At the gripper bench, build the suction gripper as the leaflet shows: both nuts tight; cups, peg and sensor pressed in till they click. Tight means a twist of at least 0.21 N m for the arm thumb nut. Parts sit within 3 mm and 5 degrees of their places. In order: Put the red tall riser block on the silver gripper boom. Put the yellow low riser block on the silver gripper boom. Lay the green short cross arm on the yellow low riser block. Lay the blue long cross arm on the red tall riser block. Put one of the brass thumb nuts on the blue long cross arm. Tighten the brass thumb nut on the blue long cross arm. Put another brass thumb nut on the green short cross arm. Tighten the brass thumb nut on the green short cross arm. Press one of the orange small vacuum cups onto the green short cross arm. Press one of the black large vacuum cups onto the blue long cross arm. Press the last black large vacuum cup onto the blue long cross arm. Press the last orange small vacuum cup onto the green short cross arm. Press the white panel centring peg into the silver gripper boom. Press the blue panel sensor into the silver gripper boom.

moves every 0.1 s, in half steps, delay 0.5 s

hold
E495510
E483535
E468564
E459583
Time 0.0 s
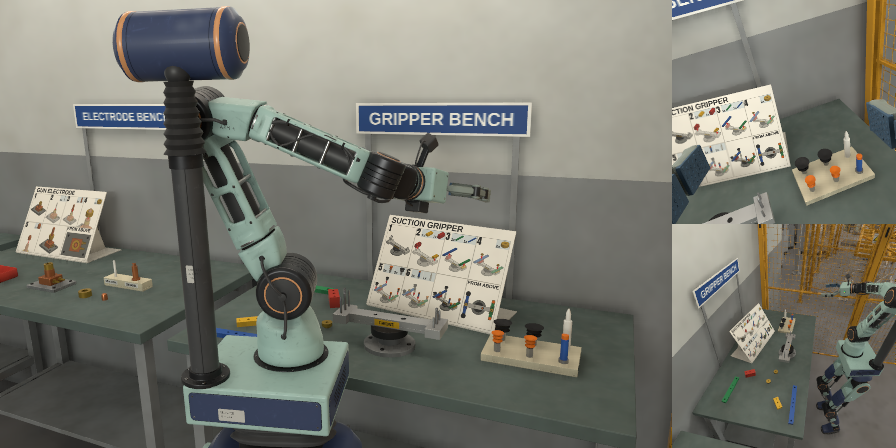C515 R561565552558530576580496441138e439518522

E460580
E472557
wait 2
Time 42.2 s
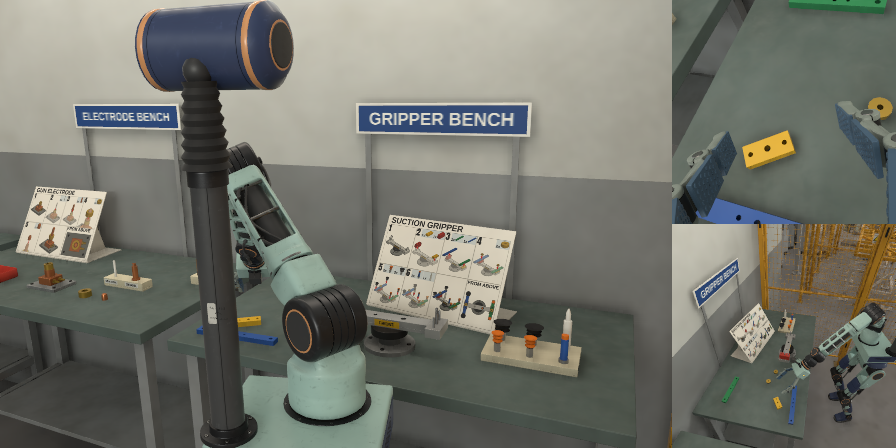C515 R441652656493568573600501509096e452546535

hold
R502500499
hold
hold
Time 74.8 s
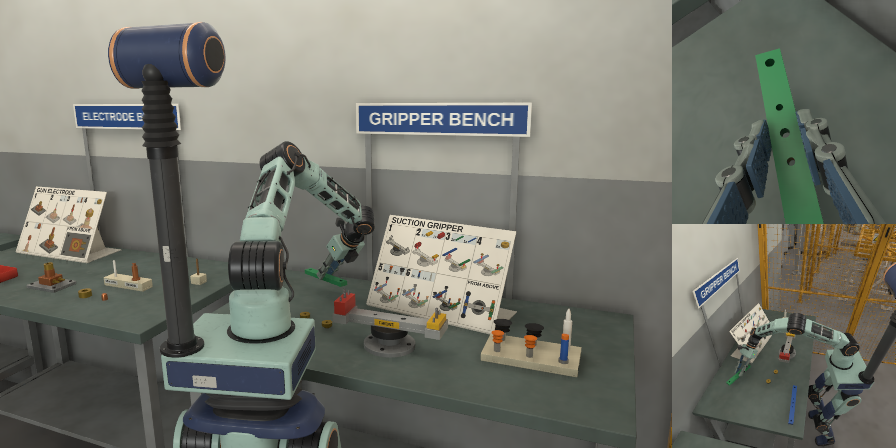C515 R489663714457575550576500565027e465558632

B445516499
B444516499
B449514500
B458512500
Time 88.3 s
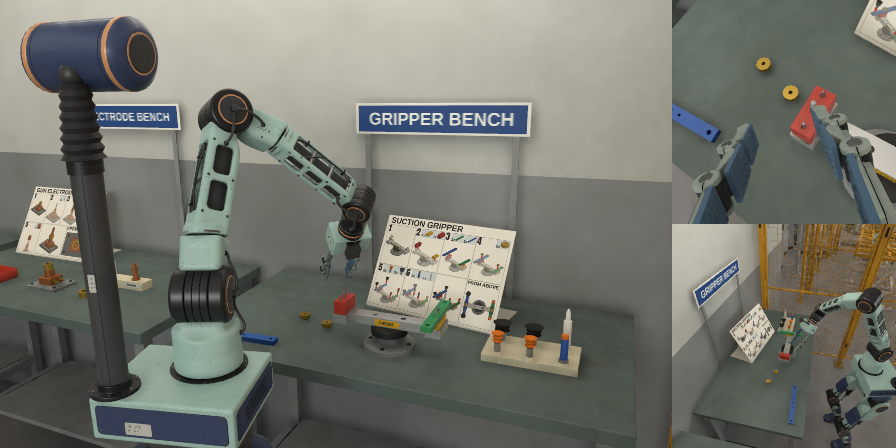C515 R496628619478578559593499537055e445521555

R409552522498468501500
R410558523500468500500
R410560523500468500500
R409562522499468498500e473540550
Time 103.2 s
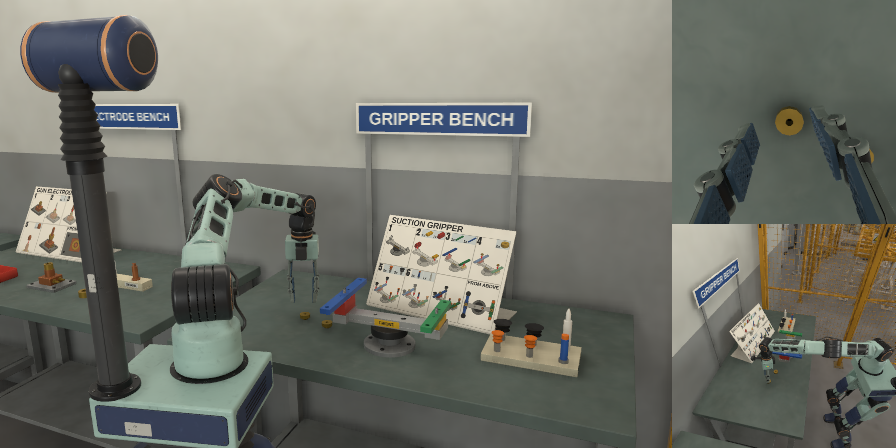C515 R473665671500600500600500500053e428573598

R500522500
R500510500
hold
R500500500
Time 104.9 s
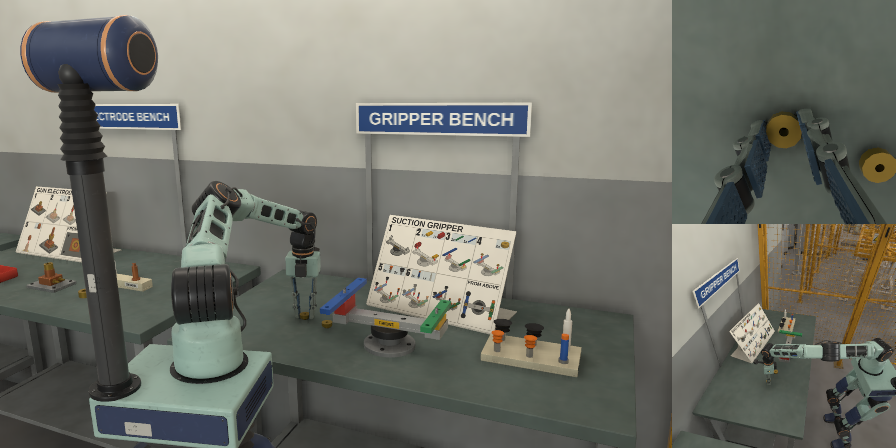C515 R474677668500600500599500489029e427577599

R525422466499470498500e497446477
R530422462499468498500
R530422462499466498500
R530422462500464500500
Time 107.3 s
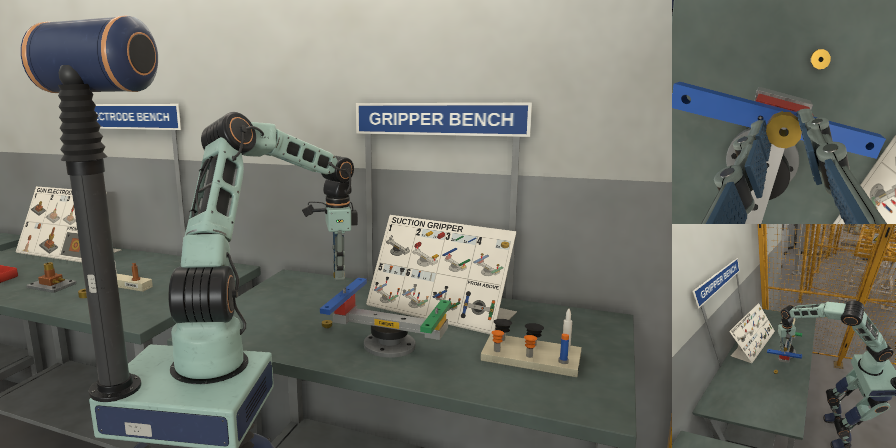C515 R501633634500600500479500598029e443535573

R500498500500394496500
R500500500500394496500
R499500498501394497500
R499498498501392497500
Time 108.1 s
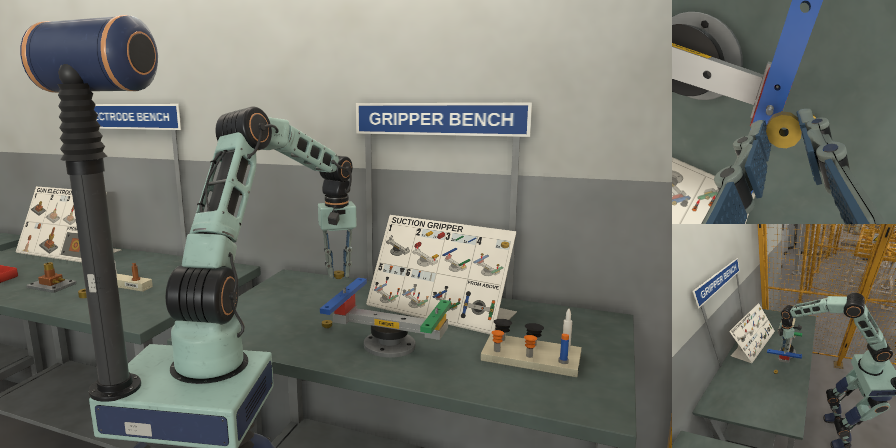C515 R501633634500600500404500474029e452530567

R498498501500394496500
R500498500500394496500
R500500500501400497500
R500504500502440499500
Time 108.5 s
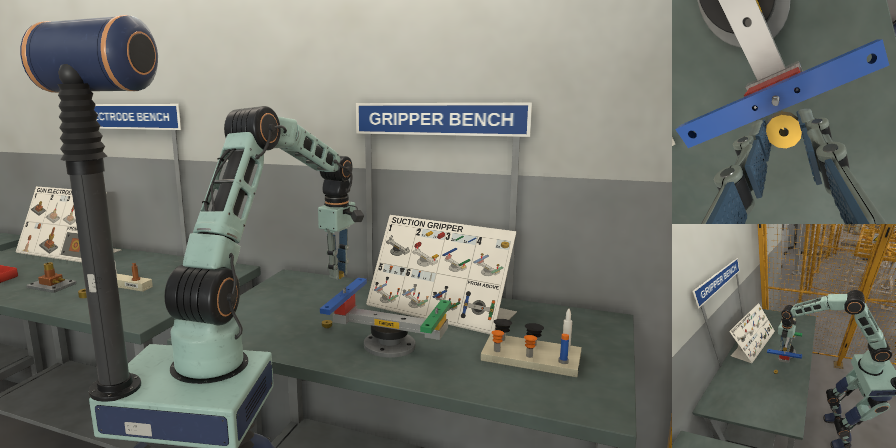C515 R501633634500600500453500412029e457529564

R499510498500480500500
R500514500500496500500
R500514500
hold
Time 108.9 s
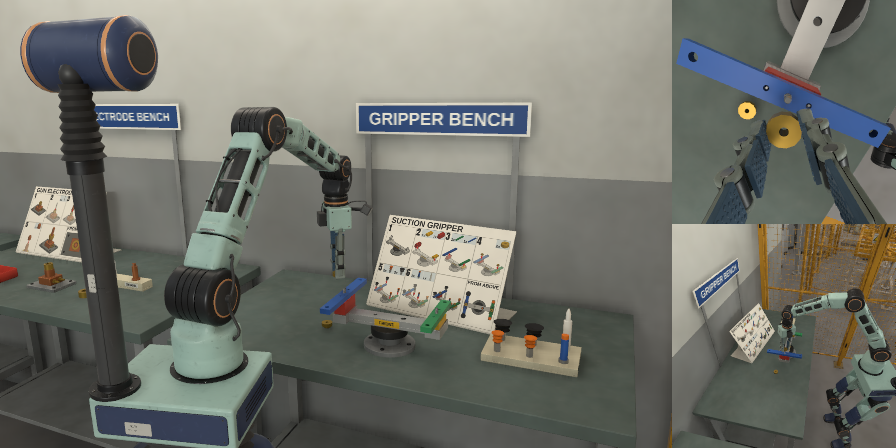C515 R501633634500600500532500405029e461529562

hold
hold
R504502500
R508506499
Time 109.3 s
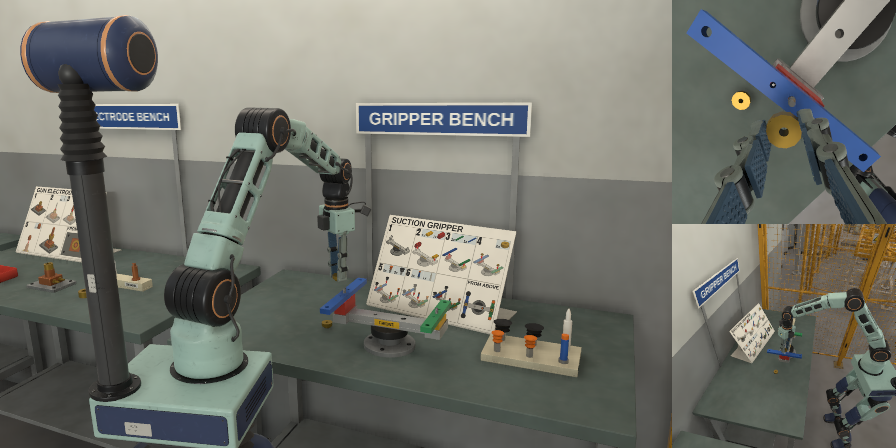C515 R501636634500600500549500413029e463529561

R514510497
R517514495
R516512498
R511508500
R504510500
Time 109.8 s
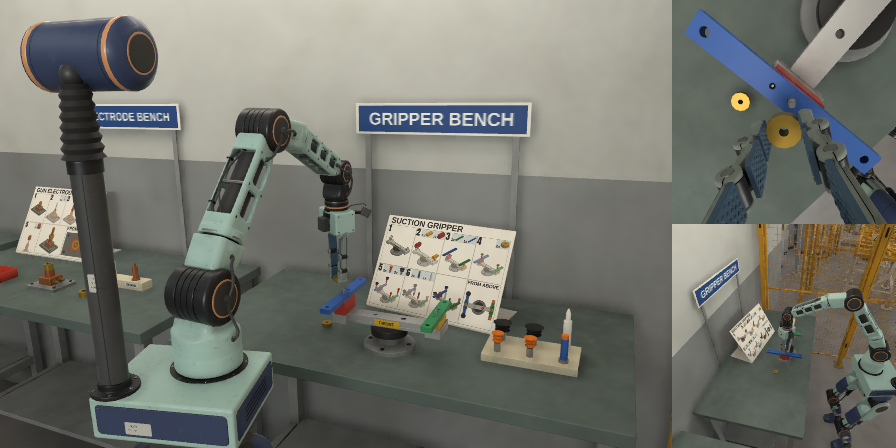C515 R501636634500600500549500413029e463530561

R502514499
R500516500
R500516500
hold
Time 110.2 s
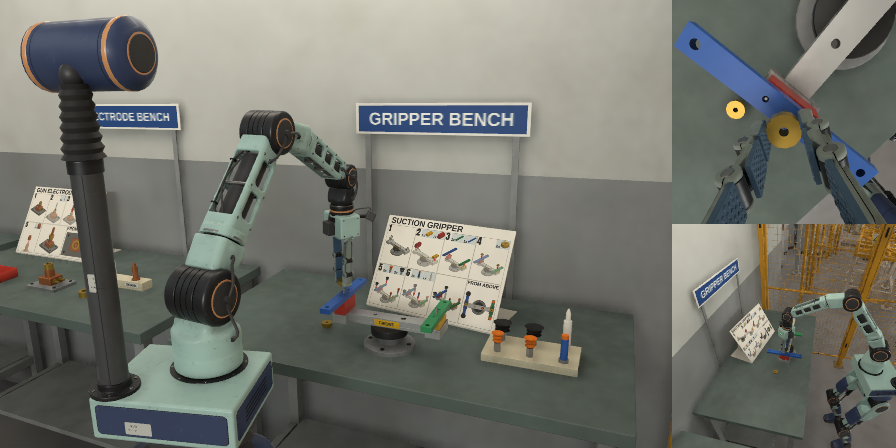C515 R504639633500600500548500413029e465531562

hold
hold
hold
R502502499501546502500
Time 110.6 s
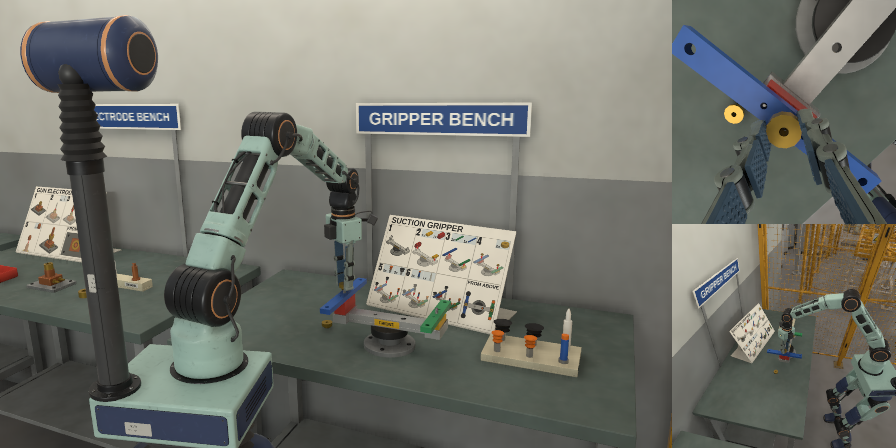C515 R505642633500600500548500413029e466532563

R502502499501592502500
R502502499500608504500e472502516
R502504499500610504500
R502504499500610504500
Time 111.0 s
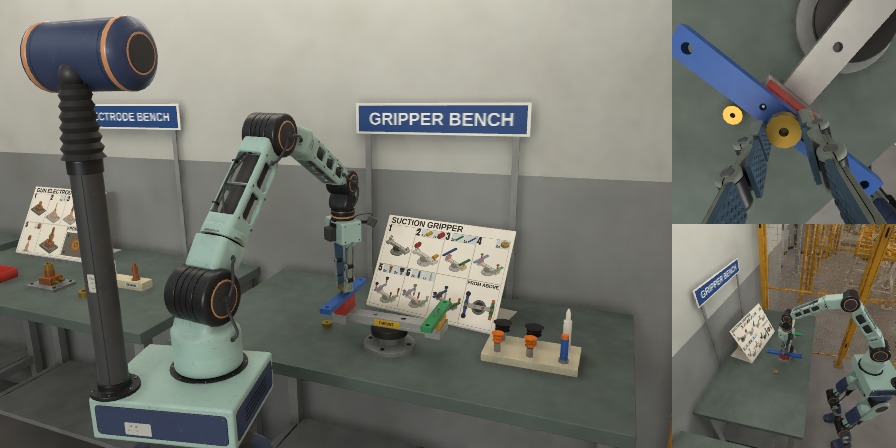C515 R505643633500600500549500413029e466532563

R502504499499610503500
R502504499500612504500
R502504499500612504500
R502504499499608503500
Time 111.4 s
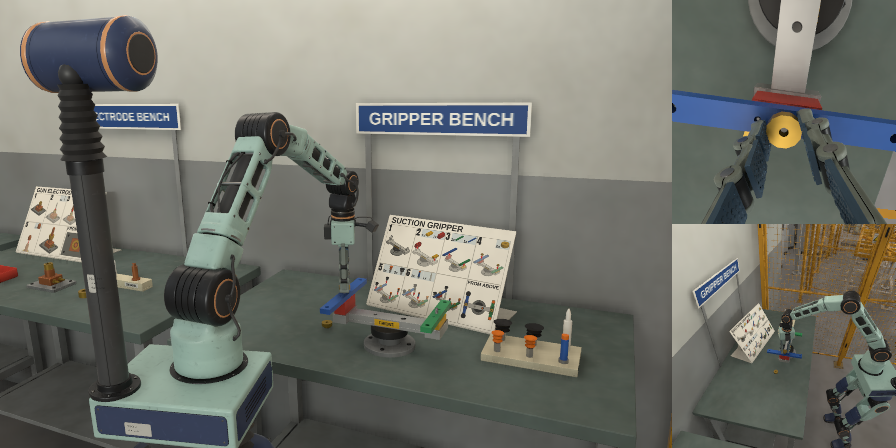C515 R505643633500600500485500401029e462532565

R503504501497610503500
R504504500498610505500e475514523
R504504500500608504500
R504504500500610504500
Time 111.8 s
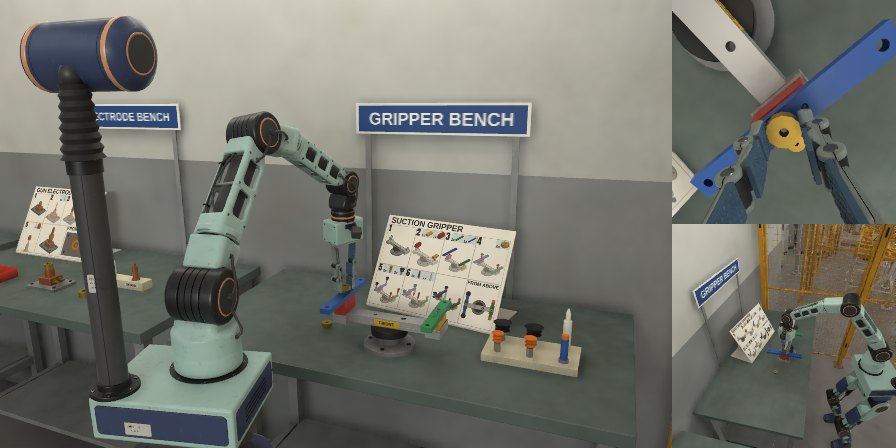C515 R505643633500600501423501437029e457533568

R504506500500610504500
R504506500500608504500
R506506500500610504500e474520521
R506506498500612504500
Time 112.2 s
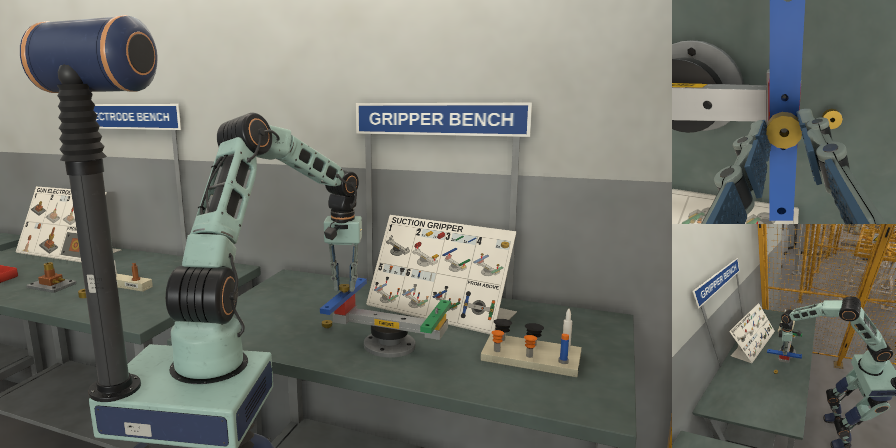C515 R505643633500600501403500525029e452534572

R506506498500610504500
R506506498500610504500
R506506498499610503500
R506506498497610503500e473526524
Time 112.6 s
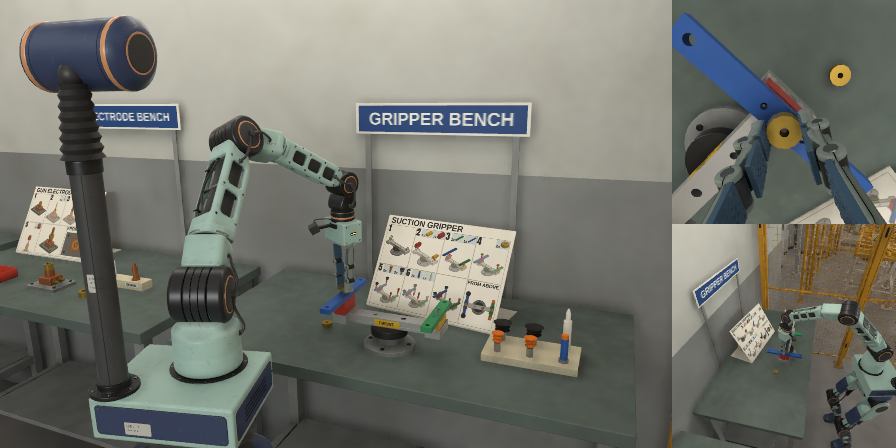C515 R504642633500600501453499588029e446537575

R507506497497610503500
R507506497497610503500
R507506497497610503500
R507508497497612503500e479532522
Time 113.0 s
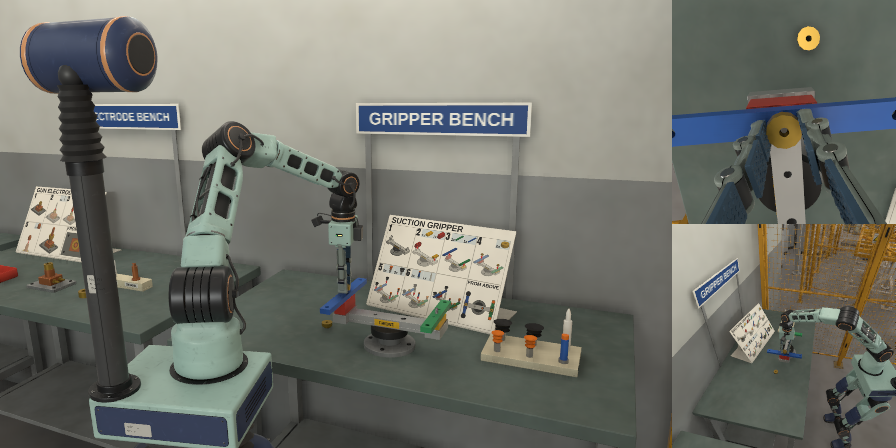C515 R504642633500600501524499597029e441540579

R507506497499602503500e479532522
R507506497498564501500e488520513
hold
hold
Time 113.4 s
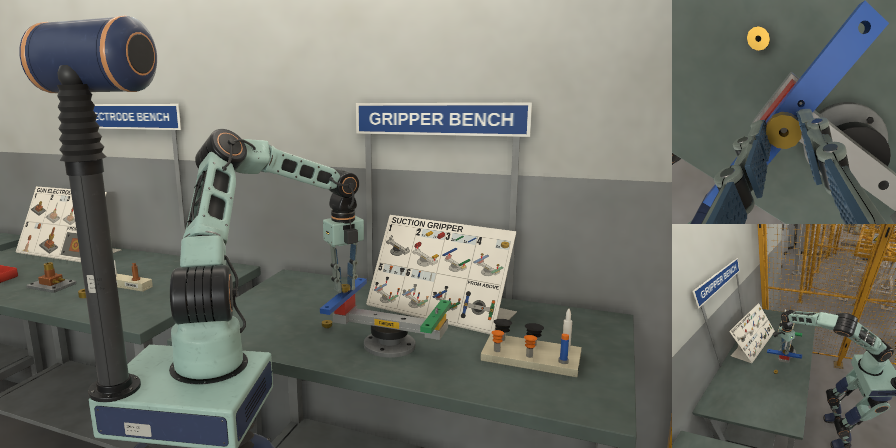C515 R504642633500600501593500537029e436545583

hold
R507506497498498501510
R507506497498490501509
R507506497499452498500
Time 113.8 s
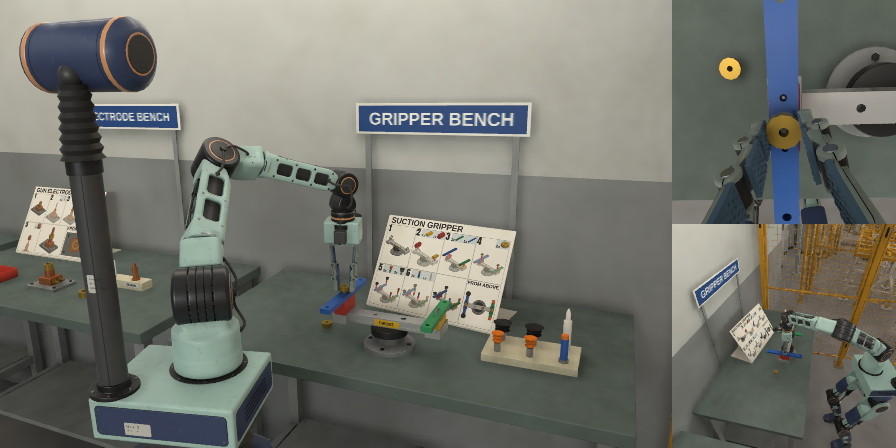C515 R504642633500600501598500479029e432550587

R502502499501410497500
R499500498500392496500
R500500500500390496500e517478484
R500500500501390497500
R498500501501392497500
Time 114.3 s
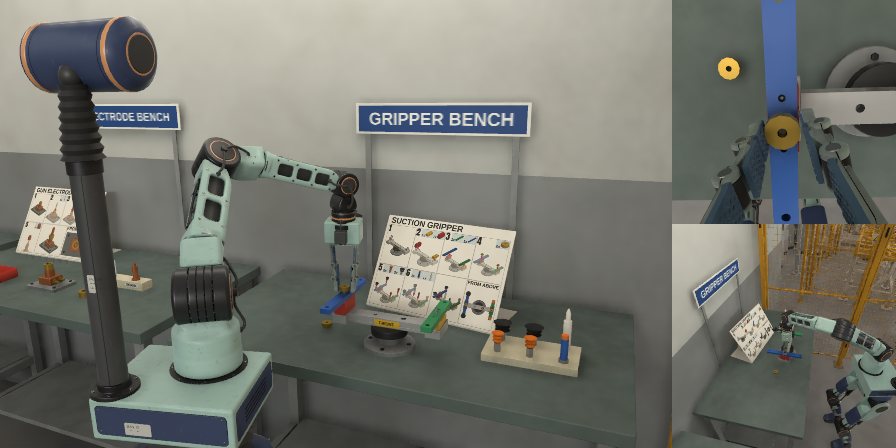C515 R505643633500600501598500481037e432550587

R498498501500392496500
R498498501500390496500
R498498501501392497500e522484485
R500498500499392498500
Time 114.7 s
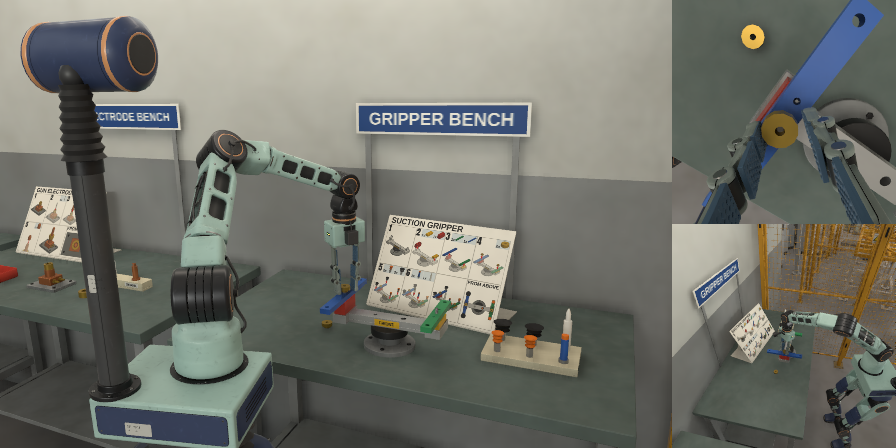C515 R505643633501600501585499553038e436545583

R500500500500390496500
R500500500500392496500
R497498499501390497500
R499498503501390497500
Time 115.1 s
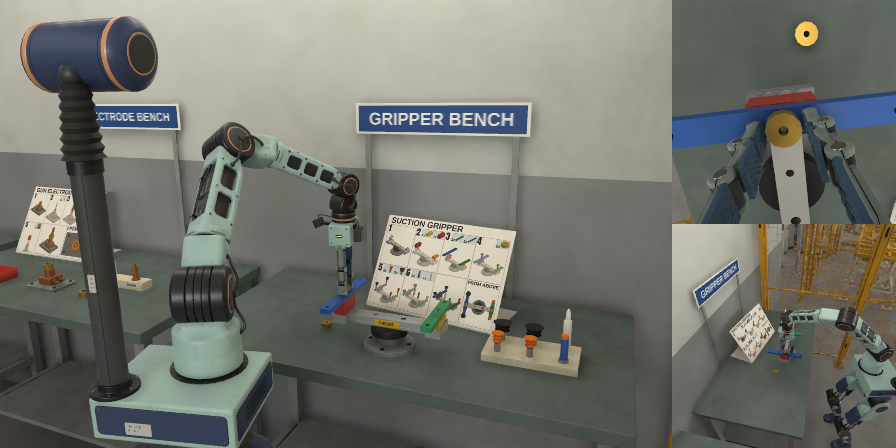C515 R505643633501600501518499598038e442540579

R500500500500392496500
R500498500500392496500
R500498500500392496500e519494488
R500500500501390497500
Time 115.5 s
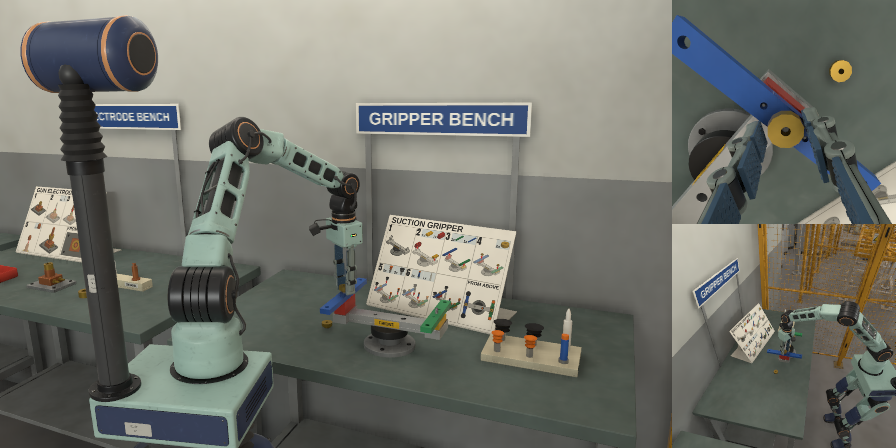C515 R505643633500600500440500580038e447537576

R498500501499390498500
R500498500500394496500
R500500500500392496500
R499500498500390496500
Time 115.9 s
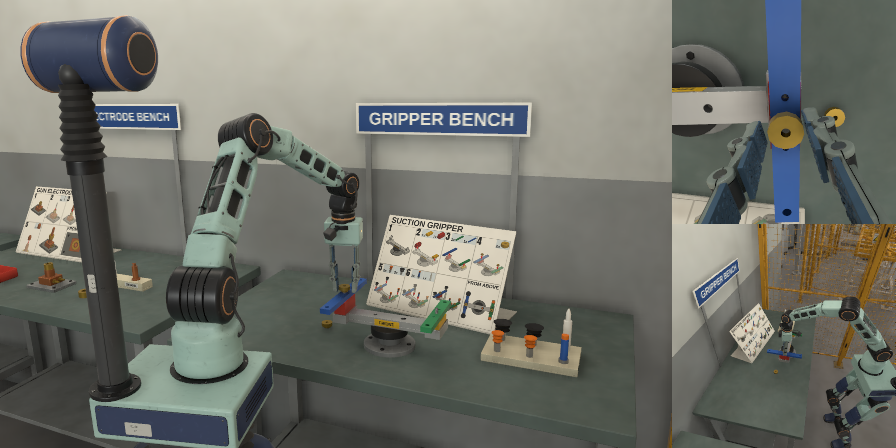C515 R505643633500600501402500519038e453534571

R500498500501392497500
R500498500501392497500
R500500500500392496500e518498491
R498500501500398496482
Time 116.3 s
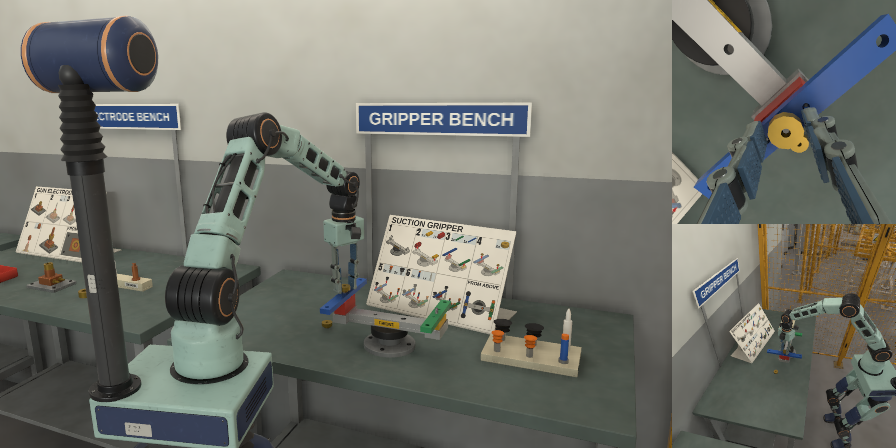C515 R505643633500600501426501432038e458533568

R498500501499436498500
R502500499500482500500
R502500499501540502500
R502502499501588502500
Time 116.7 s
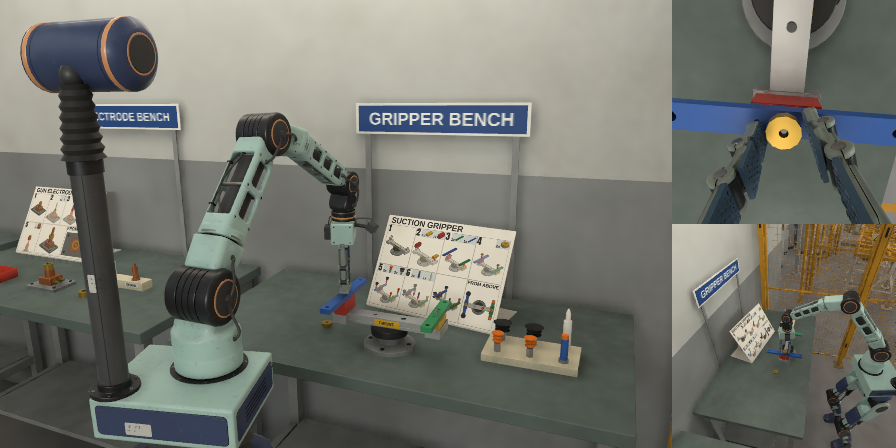C515 R505643633500600501500501400038e463532565

R500502500500610504500
R500502500500612504500
R500502500500610504500
R500502500499608503500e471506518
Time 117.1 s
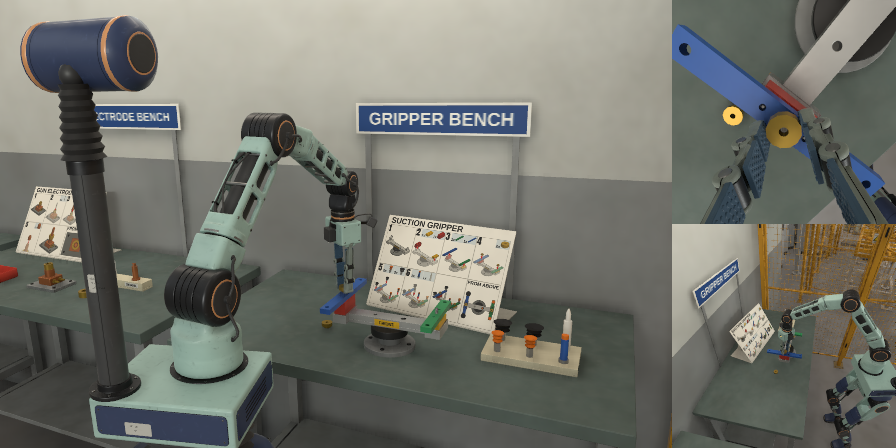C515 R505643633500600500547500412031e466532564

R500502500499610503500
R500502500498608505500
R500502500498612505500
R500504500498610505500
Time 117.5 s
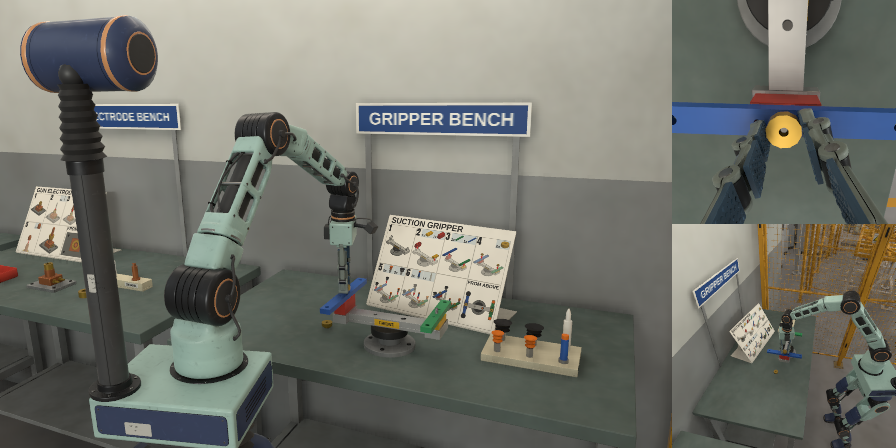C515 R505643633500600501474501403031e462532566

R500504500500610504500e471510520
R501504502500610504500
R501504502500608504500
R501504502500610504500
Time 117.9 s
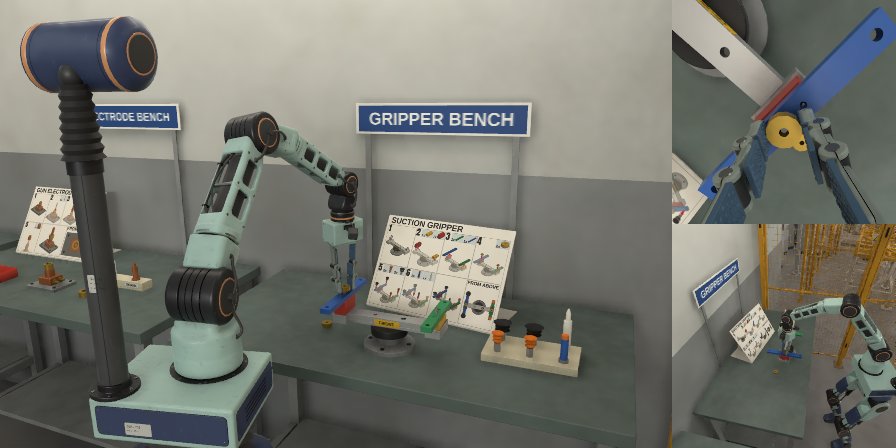C515 R505643633500600501411501454031e456533569

R501504502500608504500
R501504502500608504500
R500504500500610504500e473518519
R500504500502610504500
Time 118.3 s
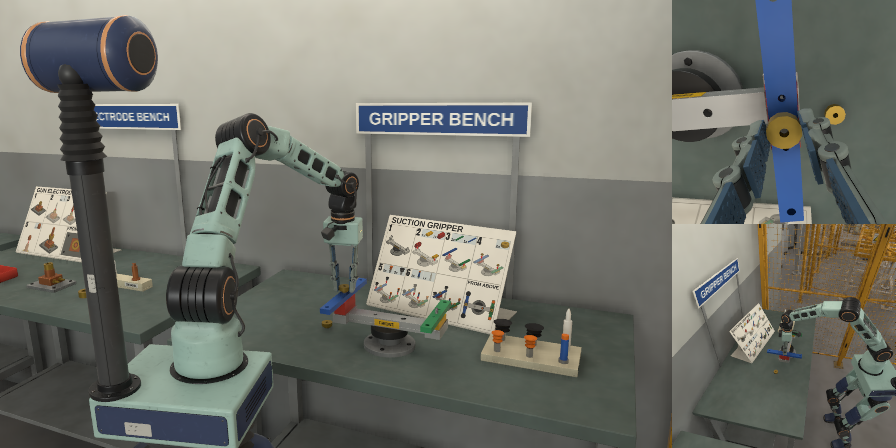C515 R505643633500600501406500535031e450535573

R500506500502610504500
R502506499502612504500
R502506499500610504500e476524521
R500506500500610504500
